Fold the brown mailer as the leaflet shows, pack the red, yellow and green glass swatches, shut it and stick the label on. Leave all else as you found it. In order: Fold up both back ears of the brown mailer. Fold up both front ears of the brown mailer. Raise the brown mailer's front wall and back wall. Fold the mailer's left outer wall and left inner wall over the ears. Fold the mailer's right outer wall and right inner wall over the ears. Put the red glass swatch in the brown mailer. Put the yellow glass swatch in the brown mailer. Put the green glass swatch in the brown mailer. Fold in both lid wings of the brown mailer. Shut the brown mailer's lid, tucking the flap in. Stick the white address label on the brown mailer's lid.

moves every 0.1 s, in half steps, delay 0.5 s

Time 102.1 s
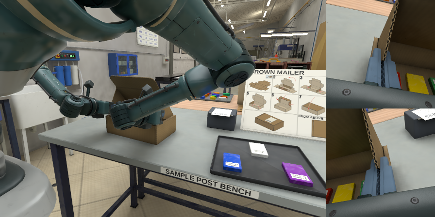C515 R498545421549520585586500450002e533498354 L448545448549520585587500450002e366493431

L453480446500506509521e448506486
L454478487502510520500e433480487
L462478519504516528509e427458489
L469476527506518531500e431450488
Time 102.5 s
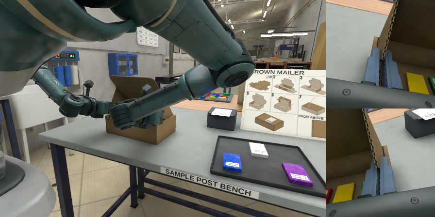C515 R498545421549520585587500450002e533498354 L447544446549521585587500450006e365493431

L480470525506518531504e444446490
L493464525504518532500e457452490
L503460521504518532504e468452493
L508458518503518530500
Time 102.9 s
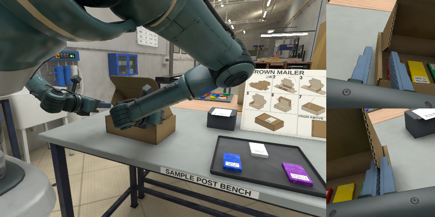C515 R497545421549520585587500450002e533498354 L438540441552526581582512444031e351490428

L511456519503518530505
L513458518504518532500
L511458519506518531504
L509456520506518531500e498456497
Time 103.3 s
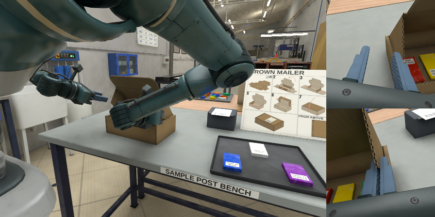C515 R497545421549520585587500450002e533499354 L435532446555536575568532434039e341479426

L509456520504518532505e498456497
L509456520504518532500
L510458517504518532504
L511460515504518532500
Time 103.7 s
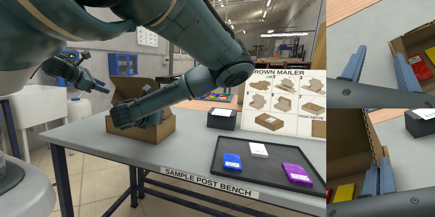C515 R497545421549520585587500450002e533498354 L438523450556547569549549427048e340467426

L517464509504518532500
L522472502504518532500
L529480490504518532503
L538488481504518532500
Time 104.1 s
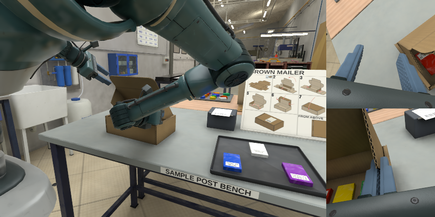C515 R497545421549520585587500450002e533498354 L440513454552557563525561424057e340457425

L544494473503518530500e577450507
L550500467503518530500e587452503
L551504464506518531500
L548504463505518529500
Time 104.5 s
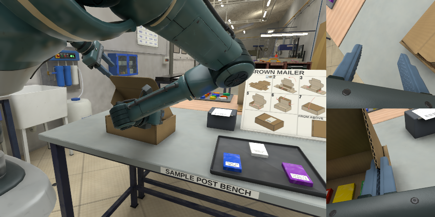C515 R497545421549520585587500450002e533498354 L444507454546567559499566425060e348445426

L532510463502512524500
L508524461501506513500
L491538464
L484550472500502500500
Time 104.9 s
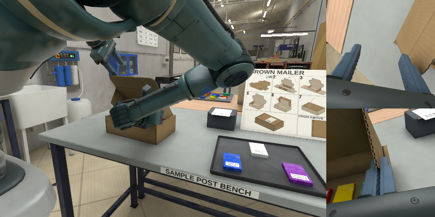C515 R497545421549520585587500450002e533499354 L455506447537575555473566430060e367435427

L490560483e516526512
L498566497e522532515
L506564510500500500497e525538516
L513560523e522540515
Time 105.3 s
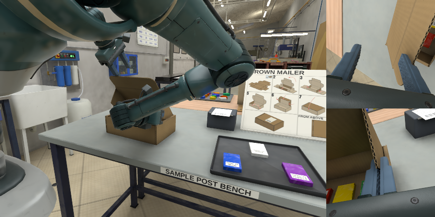C515 R497546421549519585587500450002e533499354 L458511439531578555462563433059e376434427

L516552528497500499484e515544514
L515542526497500499500e504550516
L511532524499500498469e498542513
L507516521e497524506
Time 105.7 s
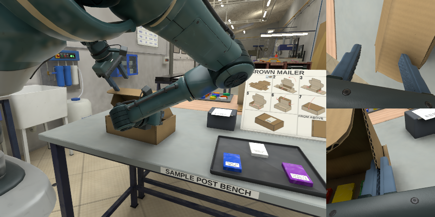C515 R497546421549519585587500450002e532499354 L457522438531577555461563433059e381440429

R499504498501498502510 L505504513502500499469
R496504498502496503505 L503500510
R496502498502496503515 L501504506
R501500497
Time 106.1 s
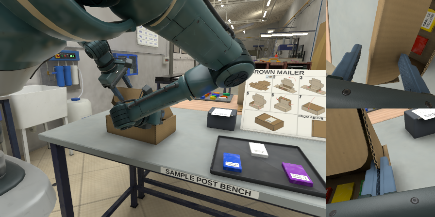C515 R498546421550520584586499449002e533498354 L460531442531578554461562432050e382448432

R490494478501500502514
R468486444e502530478 L500506504497498499497
R483484425e516544447
R530486428e544530415 L499506503
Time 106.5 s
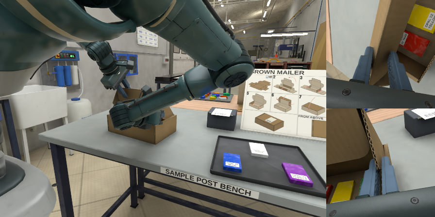C515 R497546420549520585587499450010e533499354 L461531444532578555461563433020e382449432

R556490445e552502418
R551494464
R530498480 L499506503500500500496
R512500493 L499506503500500500509
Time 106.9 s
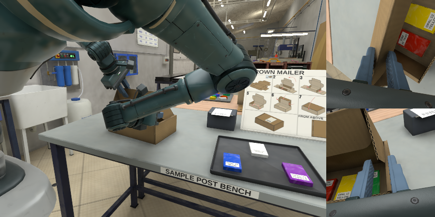C515 R493544410549521585587500450024e534504348 L461531444532578554461563433019e382449432

R503500501
R501500502
hold
L500500500500500500500
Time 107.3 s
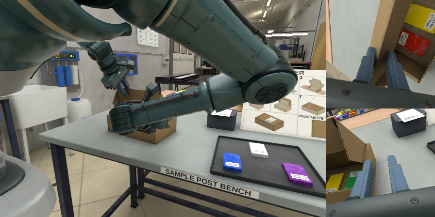C515 R503542401549521585587500450024e543503335 L461531444532577555461563433017e382449432

hold
hold
hold
hold
R506502503497498495500 L499514498505502497506
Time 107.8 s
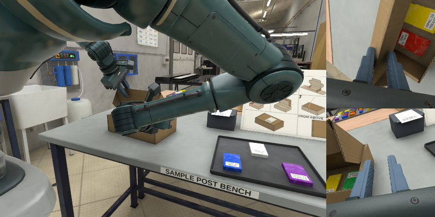C515 R504542401549520585587500450024e543503335 L461531444532577555461563433019e382449432

R515502510494496490500 L496526493509504492513
R528504516489494481500 L489540485509504492500
R536506523485490474500 L486544480506502494507e496548509
R540504526483488470500 L485550478507500496500e499552510
R540504526481490471503 L485548478505500497503e501556506
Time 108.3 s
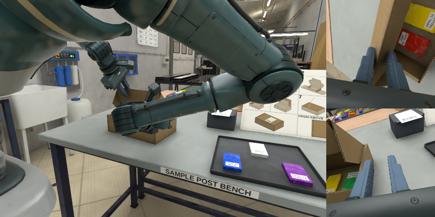C515 R504542401549520585587499451024e543502335 L461531444533576556461565435021e382450433

R542506525481490471500 L488538484497500502500e498536504
R541506527483490470500 L491526489486500508503e494512501
R540504526483490470500 L492516491478500515500e497488499
R540504526481488471500e512482484 L493510492471500519505e501474497
